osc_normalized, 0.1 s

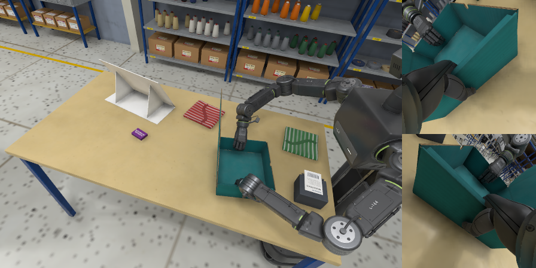R 494 -137 31, 2 4 -100, 7 100 4, 5, tips 13 31 102, 18 48 103, 4 50 102, -10 52 101, -23 53 91. L 501 138 26, 2 15 -99, 9 98 15, 4, tips 12 -32 103, 19 -49 105, 3 -48 103, -10 -47 102, -23 -47 91. Base. Camera 731 633 906, -2 -70 -72, -100 -4 7

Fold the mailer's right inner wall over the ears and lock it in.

[0.000, 0.000, 0.000, 0.000, 0.000, 0.000, 0.99, 0.000, 0.000, 0.000, 0.000, 0.000, 0.000, -0.002, 0.003, 0.006, 0.000, 0.000, 0.000, 0.000, 0.000, 0.000, 0.000, 0.000, 0.000, 0.000, 0.000, 0.000, 1.00, 0.000, 0.000, 0.000, 0.000, 0.000, 0.000, 0.000, 0.000, 0.000, 0.000, 0.000, 0.000, 0.000, 0.000, 0.000, 0.000, 0.000, 0.000]
